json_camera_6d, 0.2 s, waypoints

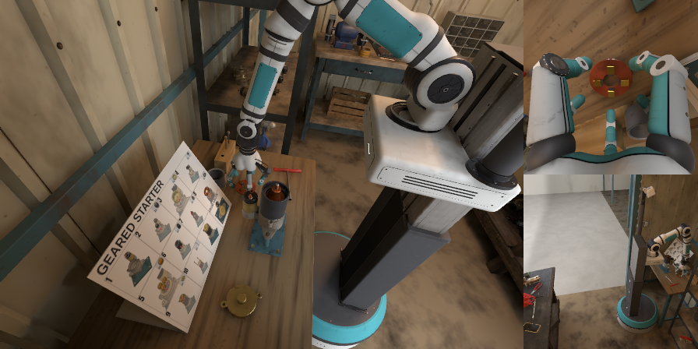R -61 23 934, -8 71 70, -99 -14 3, 93, tips 0 -55 146, 52 -17 146, 32 44 147, -31 44 147, -52 -17 146. Camera 1498, 8 -71 -70
{"arm": {"position": [-0.061, 0.023, 0.934], "rotation": [-0.114, 0.689, -0.716, -0.990, -0.138, 0.025], "gripper": 0.093, "thumb": [0.000, -0.055, 0.146], "index": [0.052, -0.017, 0.146], "middle": [0.032, 0.044, 0.147], "ring": [-0.031, 0.044, 0.147], "little": [-0.052, -0.017, 0.146]}}

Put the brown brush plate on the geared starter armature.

{"arm": {"position": [-0.061, 0.023, 0.934], "rotation": [-0.115, 0.689, -0.716, -0.990, -0.140, 0.025], "gripper": 0.094, "thumb": [0.000, -0.056, 0.146], "index": [0.052, -0.017, 0.146], "middle": [0.032, 0.045, 0.147], "ring": [-0.032, 0.044, 0.147], "little": [-0.052, -0.017, 0.146]}}
